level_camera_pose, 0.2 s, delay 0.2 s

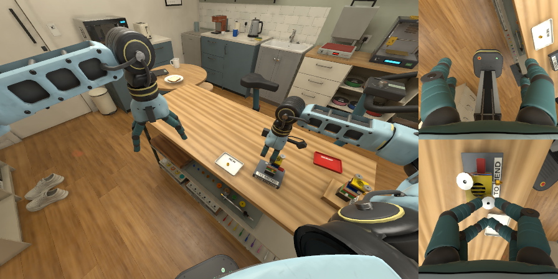R 243 465 363, 1 100 1, -54 1 -84, 14, tips 18 -15 130, 19 16 131, -19 5 127, -19 -5 127. L -143 294 296, 0 100 0, 94 0 35, 112, tips 19 66 131, 19 -66 131, -19 -66 131, -19 66 131. Base. Camera 606, 0 71 70, 100 0 0
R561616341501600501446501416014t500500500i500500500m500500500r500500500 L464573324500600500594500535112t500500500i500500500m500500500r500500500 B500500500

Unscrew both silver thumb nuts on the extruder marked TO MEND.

R560616339500600501479501402000t500518492i500474488m500484492r500516492
